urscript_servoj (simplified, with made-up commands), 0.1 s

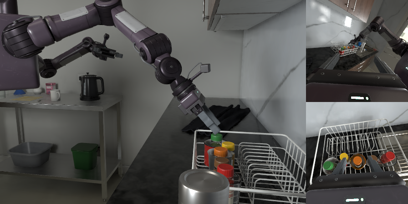R joints 114 11 119 91 33 -13 33, 483 -690 202, 45 -50 -74, -74 -67 0, 65. L joints 52 41 -30 96 -65 41 -114, 498 33 408, -12 -99 -7, -97 10 24, 110. Torso joints 811. Camera -61 -1167 404, 56 81 -19, 82 -57 0
right: servoj([1.9898, 0.1992, 2.0717, 1.5828, 0.5731, -0.2217, 0.5735])
right: rq_move(103)
left: servoj([0.9018, 0.7175, -0.5305, 1.6761, -1.1281, 0.7172, -1.9957])
left: rq_move(0)
set_torso([0.811])

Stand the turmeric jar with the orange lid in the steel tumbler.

right: servoj([2.0815, 0.0899, 2.0081, 1.7743, 0.6365, -0.2422, 0.5112])
right: rq_move(27)
left: servoj([0.9028, 0.7168, -0.5310, 1.6756, -1.1281, 0.7161, -1.9953])
